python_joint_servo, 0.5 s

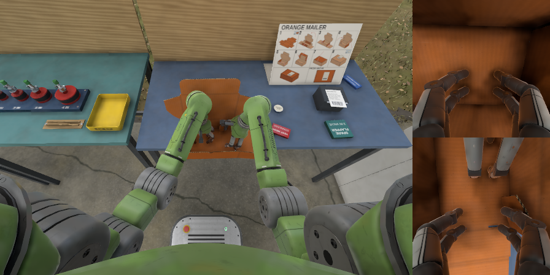R joints -4 -24 76 49 51 -114 41, 498 -110 820, 11 24 -96, 99 1 12, 67, tips 18 -40 147, 18 43 147, -18 39 146, -18 -39 147. L joints -22 1 47 55 46 -128 -20, 504 24 798, 1 -1 -100, -3 100 -1, 44, tips 18 30 147, 18 -30 147, -18 -31 147, -18 31 147. Torso joints 685. Base. Head 0 60. Camera 96 0 1515, 50 0 -87, 0 -100 0
right.servo_j([-0.067, -0.422, 1.325, 0.850, 0.893, -1.985, 0.721])
right.gripper.move(0.067)
right.move_thumb(0.018, -0.040, 0.147)
right.move_index(0.018, 0.043, 0.147)
right.move_middle(-0.018, 0.039, 0.146)
right.move_ring(-0.018, -0.039, 0.147)
left.servo_j([-0.386, 0.010, 0.821, 0.964, 0.798, -2.229, -0.357])
left.gripper.move(0.044)
left.move_thumb(0.018, 0.030, 0.147)
left.move_index(0.018, -0.030, 0.147)
left.move_middle(-0.018, -0.031, 0.147)
left.move_ring(-0.018, 0.031, 0.147)
torso.move(0.685)
base.move(0.000, 0.000, 0.000)
head.move(0.000, 1.048)

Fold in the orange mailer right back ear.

right.servo_j([0.046, -0.406, 1.366, 0.797, 0.924, -2.153, 0.703])
right.move_middle(-0.018, 0.040, 0.146)
right.move_ring(-0.018, -0.040, 0.146)
left.servo_j([-0.385, 0.013, 0.805, 0.960, 0.787, -2.214, -0.367])
left.gripper.move(0.046)
left.move_thumb(0.019, 0.030, 0.147)
left.move_index(0.018, -0.031, 0.148)
left.move_middle(-0.018, -0.032, 0.147)
left.move_ring(-0.018, 0.028, 0.147)
torso.move(0.681)
head.move(0.002, 1.047)
